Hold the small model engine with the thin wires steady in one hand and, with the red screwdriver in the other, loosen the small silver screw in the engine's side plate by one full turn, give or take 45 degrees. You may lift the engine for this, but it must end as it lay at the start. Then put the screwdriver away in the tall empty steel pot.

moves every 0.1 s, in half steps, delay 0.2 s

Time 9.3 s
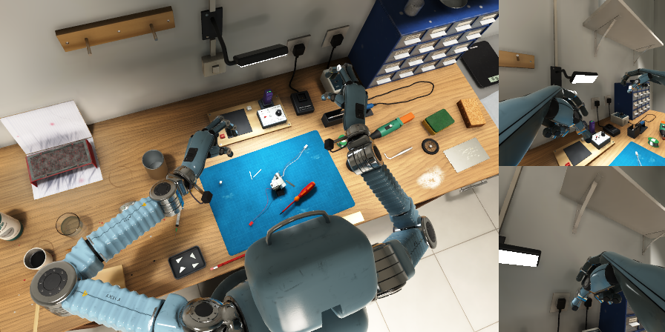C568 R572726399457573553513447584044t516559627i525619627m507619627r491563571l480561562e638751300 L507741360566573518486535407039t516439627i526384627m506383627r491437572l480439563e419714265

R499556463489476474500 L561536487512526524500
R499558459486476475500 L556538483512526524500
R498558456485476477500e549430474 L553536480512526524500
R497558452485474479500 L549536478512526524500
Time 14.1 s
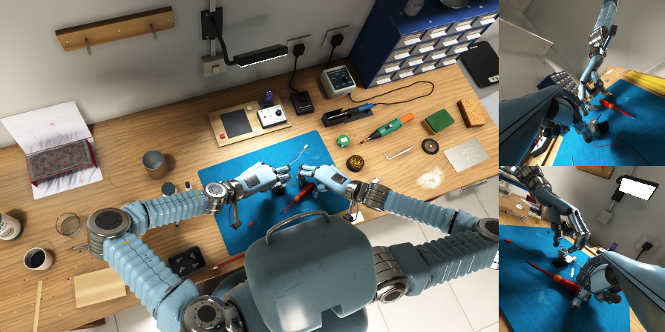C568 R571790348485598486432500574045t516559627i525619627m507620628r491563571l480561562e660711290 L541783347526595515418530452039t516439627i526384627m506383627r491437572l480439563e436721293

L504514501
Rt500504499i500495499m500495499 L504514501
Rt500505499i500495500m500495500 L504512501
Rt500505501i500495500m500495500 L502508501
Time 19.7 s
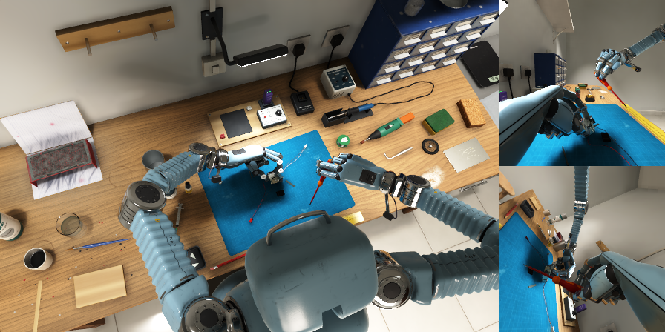C568 R577757352474579555406466505015t517573626i526604627m507604627r490564557l478562551e662695277 L538783356551568448418522448016t515427627i527396628m507394628r491436558l478438551e456719310

R483488483529480498500
R479490481530480499500
R478490481530478499500
R478492481529480496500
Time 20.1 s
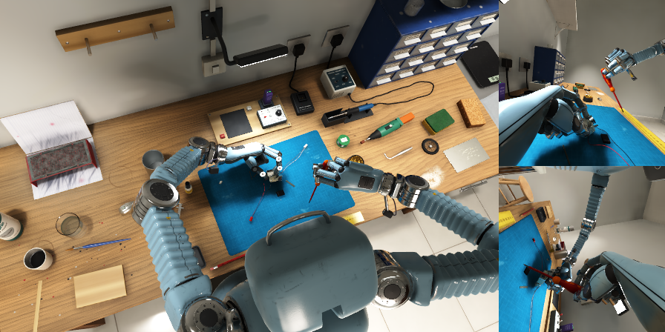C568 R574754349467568566406468486015t517573626i526604627m507604627r490564557l478562551e663698276 L537783357551563442417520449016t515427627i527396628m508394627r491436558l478438551e460721311

R476496480529480496500
R472498478529480496500
R472500478529480496500
R470500478529480496500
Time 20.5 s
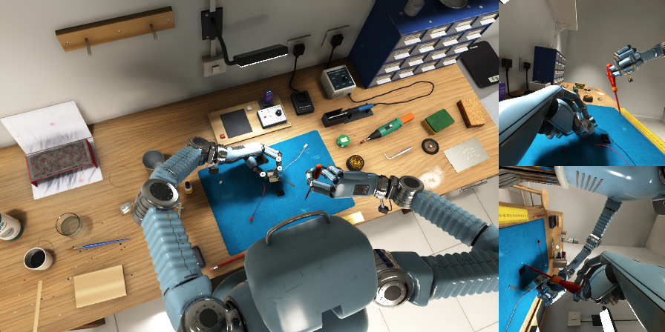C568 R568752345457552574410476464015t517573626i526604627m507604627r490564557l478562551e663702275 L537783357551563442417520448016t515427627i527396628m508394627r491436558l478438551e460721311

R467502479530482494500
R464506477530482494500
R462508477529482496500
R461508478529482496500
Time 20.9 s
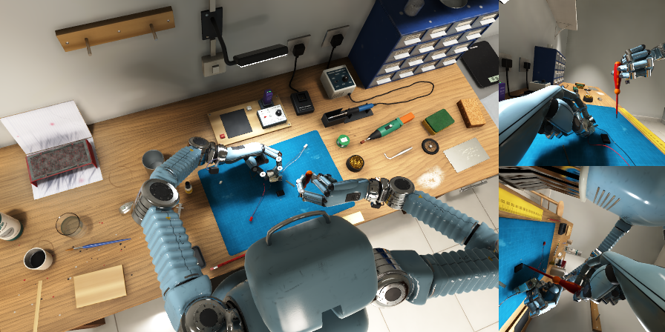C568 R560752341448535578415490447015t517573626i526604627m507604627r490564557l478562551e662706277 L537783357551563442417520449016t515427627i527396628m508394627r491436558l478438551e460721311

R461510478530482494500
R459512478531482493500
R455514478530482494500
R454514480530484494500
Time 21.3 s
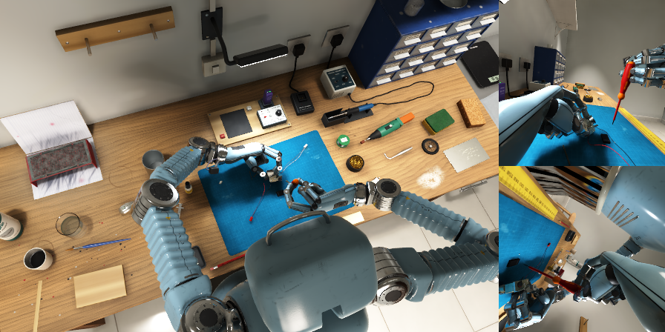C568 R550754335437517576425510435015t517573626i526604627m507604627r490564557l478562551e661712284 L537783357551564442417520449016t515427627i527396628m508394627r491436558l478438551e460721311

R453516482530484494500
R452518481531484493500
R447518482533484493500
R444520483533484493500
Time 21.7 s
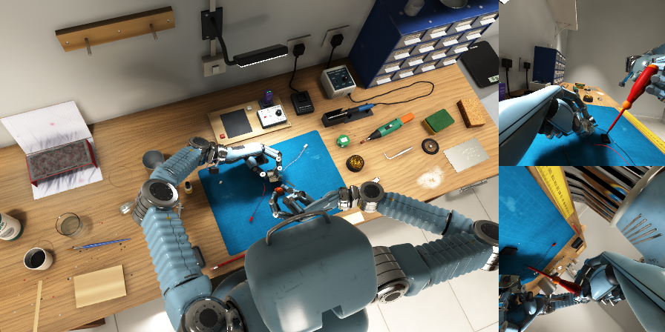C568 R540756331429503571432527431015t517573626i526604627m507604627r490564557l478562551e659716290 L537783357551564442417520448016t515427627i527396628m508394627r491436558l478438551e460721311

R443522486531486493500
R442522488528488494500e462498586
R444520489526488493500
R448518490524488494500
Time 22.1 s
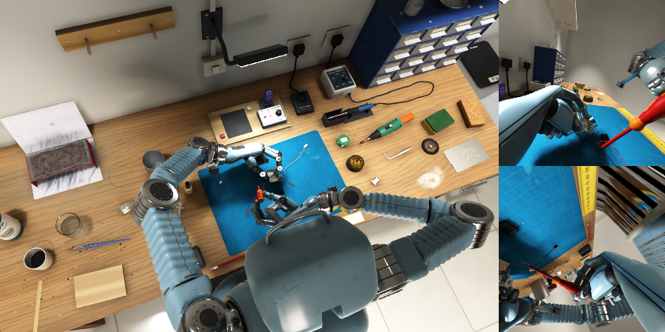C568 R527760327422489562441547434015t517573626i526604627m507604627r490564557l478562551e653721303 L537783357551564442417520449016t515427627i527396628m508394627r491436558l478438551e460721311

R454516493521490495500
R455514493519492495500
R467512496516494493500e438468572
R486510499508496495500e473488530
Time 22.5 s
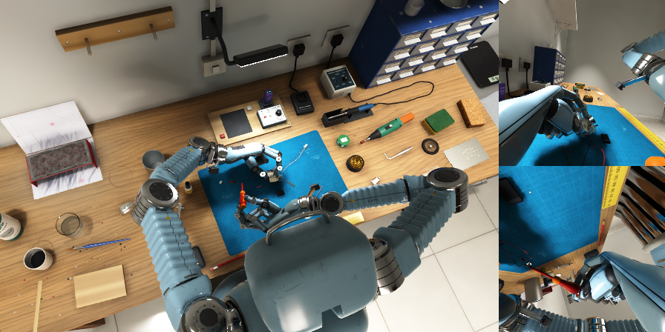C568 R514764324417480552448562441015t517573626i526604627m507604627r490565557l478562551e637715330 L537783357551564442417520449016t515427627i527396628m508394627r491436558l478438551e460721311

Re493496508
Rt502513495i498490497 L501506496
hold
hold
